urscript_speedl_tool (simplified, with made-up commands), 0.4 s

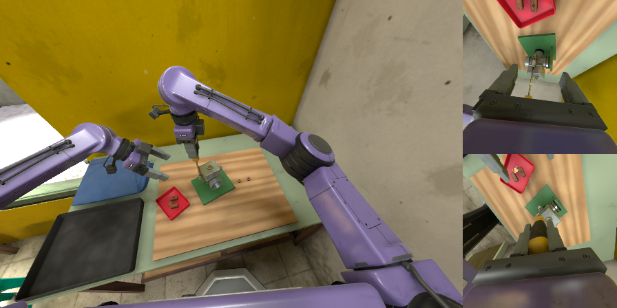R -124 368 352, 0 100 0, 0 0 100, 30. L -240 443 344, 63 77 13, -21 0 98, 85. Base. Camera 642, 0 74 67, 100 0 0

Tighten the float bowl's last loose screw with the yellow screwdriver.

right: speedl(in_tool([0.002, -0.003, 0.000, 0.01, 0.00, 2.24]), a=5)
right: rq_move(255)
left: speedl(in_tool([0.000, 0.000, 0.000, 0.00, 0.00, 0.00]), a=5)
left: rq_move(24)
set_base([0.000, 0.000, 0.000])
